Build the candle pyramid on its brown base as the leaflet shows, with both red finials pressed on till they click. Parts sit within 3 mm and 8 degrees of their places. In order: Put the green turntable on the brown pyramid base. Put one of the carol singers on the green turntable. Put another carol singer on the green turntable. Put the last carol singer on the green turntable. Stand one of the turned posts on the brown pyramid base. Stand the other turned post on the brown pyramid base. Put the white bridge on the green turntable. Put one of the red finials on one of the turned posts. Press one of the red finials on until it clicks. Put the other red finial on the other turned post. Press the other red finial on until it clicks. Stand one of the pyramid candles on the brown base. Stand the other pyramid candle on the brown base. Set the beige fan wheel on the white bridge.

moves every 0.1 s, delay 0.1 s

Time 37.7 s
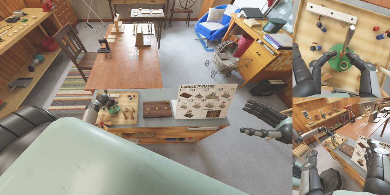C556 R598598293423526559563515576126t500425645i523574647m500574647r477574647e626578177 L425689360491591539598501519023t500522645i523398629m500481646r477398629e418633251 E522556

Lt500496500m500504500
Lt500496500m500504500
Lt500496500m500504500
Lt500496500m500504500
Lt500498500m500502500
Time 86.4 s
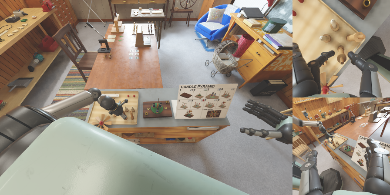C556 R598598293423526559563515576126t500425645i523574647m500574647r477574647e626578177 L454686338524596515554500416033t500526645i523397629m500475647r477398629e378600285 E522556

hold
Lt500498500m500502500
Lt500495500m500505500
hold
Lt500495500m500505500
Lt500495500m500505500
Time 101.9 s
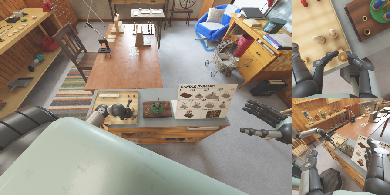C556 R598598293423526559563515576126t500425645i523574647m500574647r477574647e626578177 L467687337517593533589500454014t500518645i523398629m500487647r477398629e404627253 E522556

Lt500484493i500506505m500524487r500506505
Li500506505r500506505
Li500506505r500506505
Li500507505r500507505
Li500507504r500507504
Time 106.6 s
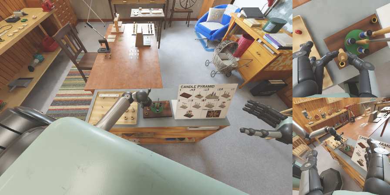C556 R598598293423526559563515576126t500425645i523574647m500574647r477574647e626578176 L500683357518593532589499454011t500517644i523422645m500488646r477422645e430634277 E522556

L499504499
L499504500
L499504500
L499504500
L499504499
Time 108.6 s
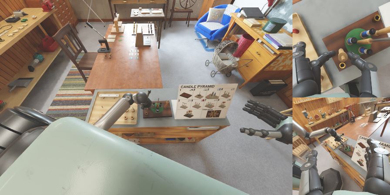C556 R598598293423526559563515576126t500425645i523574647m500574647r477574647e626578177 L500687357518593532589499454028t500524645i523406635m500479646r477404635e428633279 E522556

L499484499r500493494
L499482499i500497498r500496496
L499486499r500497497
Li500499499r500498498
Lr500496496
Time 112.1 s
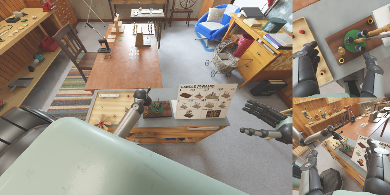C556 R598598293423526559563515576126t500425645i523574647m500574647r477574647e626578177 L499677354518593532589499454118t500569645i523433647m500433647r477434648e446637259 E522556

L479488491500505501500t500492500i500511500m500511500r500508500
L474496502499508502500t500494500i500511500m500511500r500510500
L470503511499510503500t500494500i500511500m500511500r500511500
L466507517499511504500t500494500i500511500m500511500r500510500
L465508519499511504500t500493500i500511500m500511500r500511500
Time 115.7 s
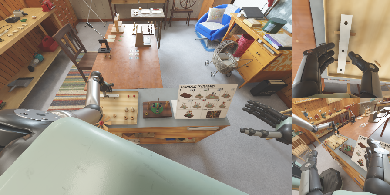C556 R598598292423526559563515576126t500425645i523574647m500574647r477574647e626578176 L409699393507600504499504400036t500528644i523474647m500474647r477474647e429621307 E522556

L499510498e502499502
L499505499
hold
hold
Lt500499501i500502500m500502500r500502500
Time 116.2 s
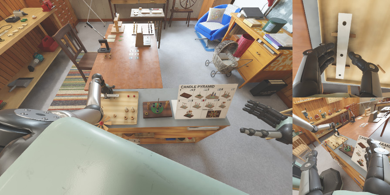C556 R598598292423526559563515576126t500425645i523574647m500574647r477574647e626578176 L410703392507600504499505400036t500528644i523474647m500474647r477474647e430621307 E522556

Lt500496501i500505500m500506500r500505500
Lt500496500i500505500r500505500
Lt500495500i500505500m500506500r500505500
Lt500494500i500505500m500506500r500505500
Li500505500m500506500r500505500
Lt500499500i500505500m500501500r500505500
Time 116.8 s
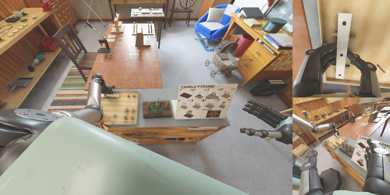C556 R598598292423526559563515576126t500425645i523574647m500574647r477574647e626578176 L410703392507600504499505400023t500523645i523481647m500481647r477481647e430621307 E522556

Lt500498499i500501499m500502499r500501499
Lt500488496i500505498m500506498r500505498
Lt500478491i500509496m500511496r500509496
Lt500472487i500513495m500515494r500513495
Li500514495
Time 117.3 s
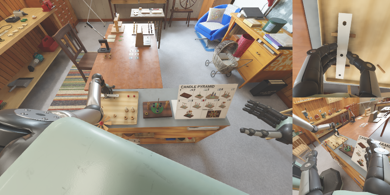C556 R598598292423526559563515576126t500425645i523574647m500574647r477574647e626578176 L410703392507600504499505400020t500521645i523482646m500482647r477482646e430621307 E522556

Lr500514495
hold
hold
L505487498
L513476496
L528474491500499500500
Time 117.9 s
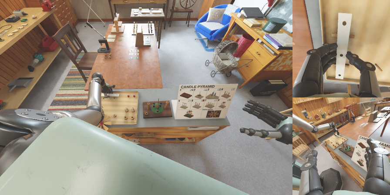C556 R598598292423526559563515576126t500425645i523574647m500574647r477574647e626578176 L411700392507600505499505400020t500520644i523482646m500483647r477483646e431622305 E522556

L543476488
L548478487
L549478487500499500500
L548478486
L549478486500499499500
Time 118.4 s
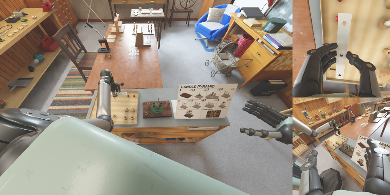C556 R598598292423526559563515576126t500425645i523574647m500574647r477574647e626578176 L435687386506600505500505400020t500520644i523482646m500483647r477483646e443629295 E522556

L548478487
L548478487
L547479487499499500500
L548478487
L547478487500499499500
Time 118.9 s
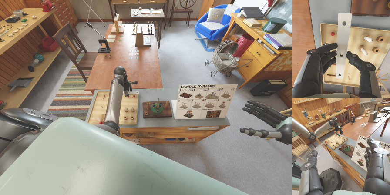C556 R598598292423526559563515576126t500425645i523574647m500574647r477574647e626578176 L462675379506600505502505400020t500520644i523482646m500483647r477483646e452631288 E522556

L548478487500499499500
L547478486
L547478487
L547478487500499499500
L548478487
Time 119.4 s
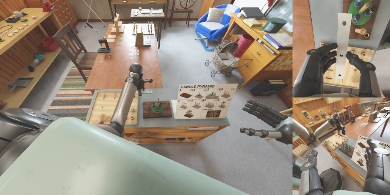C556 R598598292423526559563515576126t500425645i523574647m500574647r477574647e626578176 L488663372506600505503505400020t500520644i523482646m500483647r477483646e457631287 E522556

L548478487500499500500
L545479487
L534488490
L522499494
L510504497499499499500t500475489m500515494
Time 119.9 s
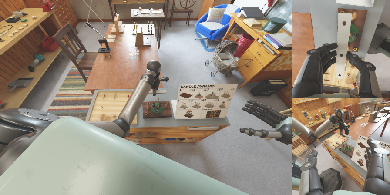C556 R598598292423526559563515576126t500425645i523574647m500574647r477574647e625578176 L512654366506600506505505400020t500520644i523482646m500483647r477483646e464628291 E522556

L502503499
L498502499500500499500
hold
hold
hold
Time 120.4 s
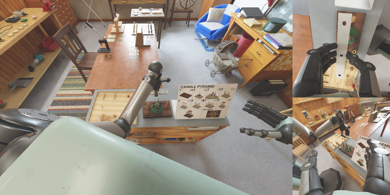C556 R598598292423526559563515576126t500425645i523574647m500574647r477574647e626578176 L513656365507600505505505400020t500520644i523482646m500483647r477483646e465628290 E522556

hold
hold
L498499500
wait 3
L500500497
L503501494
L507502490
L510503487
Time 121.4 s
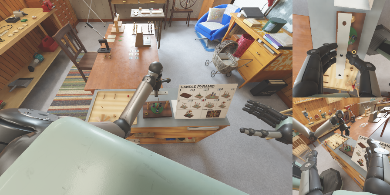C556 R598598292423526559563515576126t500425645i523574647m500574647r477574647e626578176 L514656364507600505505505400020t500520644i523482646m500483647r477483646e465628290 E522556

L511504485
L510504486
L506505492
L502505497
L499503499
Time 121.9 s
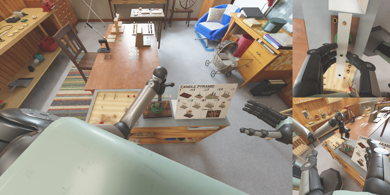C556 R598598292423526559563515576126t500425645i523574647m500574647r477574647e626578176 L519658358507600505505505400020t500520644i523482646m500483647r477483646e465629287 E522556

hold
hold
hold
hold
L499501500
L499503500
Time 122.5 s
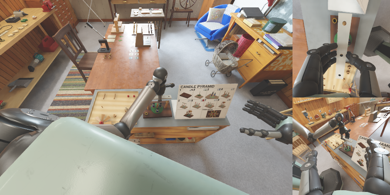C556 R598598292423526559563515576126t500425645i523574647m500574647r477574647e626578176 L519660358507600505506505400020t500520644i523482646m500483647r477483646e465630286 E522556

L498503500
L498503499
L499504499
L499504499
L498504500
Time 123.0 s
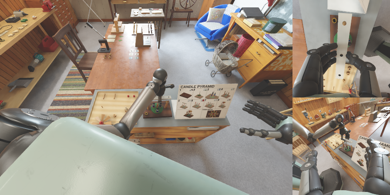C556 R598598292423526559563515576126t500425645i523574647m500574647r477574647e626578176 L519662358507600505506505400020t500520644i523482646m500483647r477483646e464630286 E522556

L498505500
L499505499
L499504499
L499504500
L499505500
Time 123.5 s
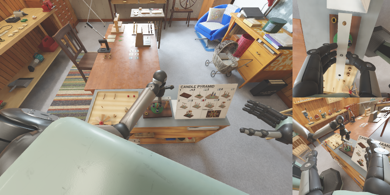C556 R598598292423526559563515576126t500425645i523574647m500574647r477574647e626578176 L519665358507600505506505400020t500520644i523482646m500483647r477483646e464630285 E522556

L498505499
L498505499
L499505499
L499505500
L499504500
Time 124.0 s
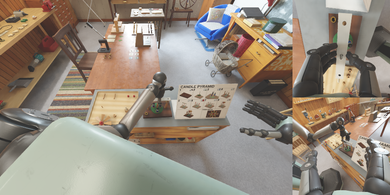C556 R598598292423526559563515576126t500425645i523574647m500574647r477574647e626578176 L519668358507600505506505400020t500520644i523482646m500483647r477483646e464630285 E522556

L499504499
L499505499
L498505500
L498504500
L499504499
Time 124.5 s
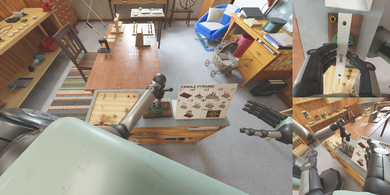C556 R598598292423526559563515576126t500425645i523574647m500574647r477574647e626578176 L519671358507600505506505400020t500520644i523482646m500483647r477483646e463631284 E522556

L499504499
L499503500
L499503500
L499503500
L499504499
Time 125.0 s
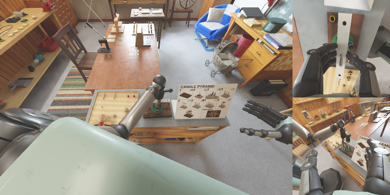C556 R598598292423526559563515576126t500425645i523574647m500574647r477574647e626578176 L519673358507600505506505400020t500520644i523482646m500483647r477483646e463631284 E522556

L498504499
L498505499
L499505500
L499504500
L499504499
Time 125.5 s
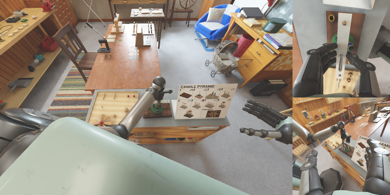C556 R598598292423526559563515576126t500425645i523574647m500574647r477574647e626578176 L519676358506600505506505400020t500520644i523482646m500483647r477483646e463631283 E522556

L499504499
L499503499
hold
L499499500
L499499500
hold
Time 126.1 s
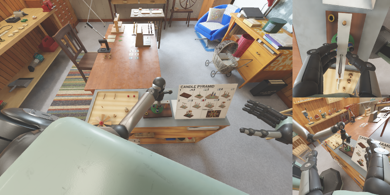C556 R598598293423526559563515576126t500425645i523574647m500574647r477574647e626578177 L520677358506600505506505400020t500520644i523482646m500483647r477483646e463631284 E522556

hold
hold
hold
Lt500477491i500514495m500516494
Lt500486496i500504499m500510497r500504499
Lt500501504i500482505m500491504r500482505
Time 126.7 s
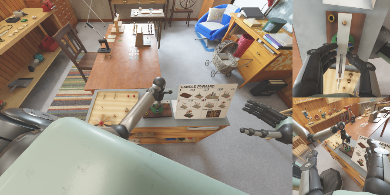C556 R598598293423526559563515576126t500425645i523574647m500574647r477574647e626578176 L520677358507600505506505400020t500521645i523482646m500483647r477483646e463631283 E522556

Lt500530506i500442499m500468505r500441499
Lt500549502i500429490m500455502r500429490
Lt500550498i500435479m500460498r500435479
Lt500535494m500470495
Li500482487m500483495
